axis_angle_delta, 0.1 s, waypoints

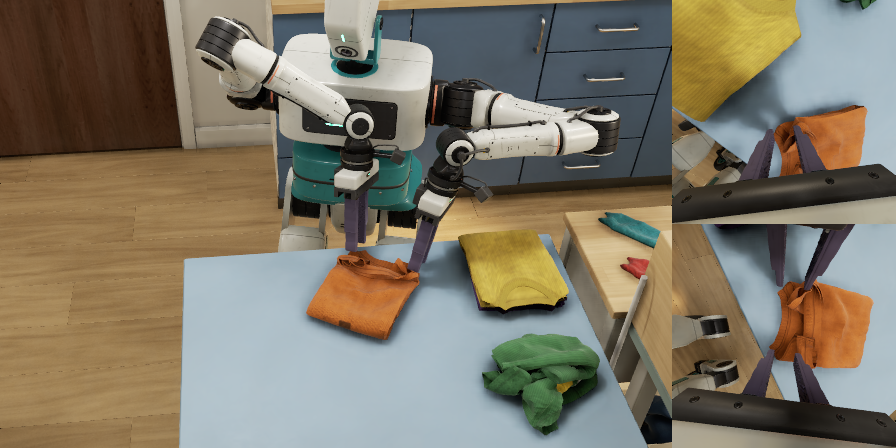R 347 45 860, 31 5 -95, 92 -28 28, 36. L 385 178 861, 24 -18 -95, 93 -25 28, 36. Base. Camera 1631 166 2037, -75 -9 -66, -14 99 2

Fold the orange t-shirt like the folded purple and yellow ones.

right position: 0.0 0.1 0.8; rotation: 0.30 0.95 0.00 3.2; gripper: 3.9
left position: 0.0 0.1 0.7; rotation: 0.30 0.95 0.00 3.2; gripper: 3.9
base: 0.1 0.0 0.0
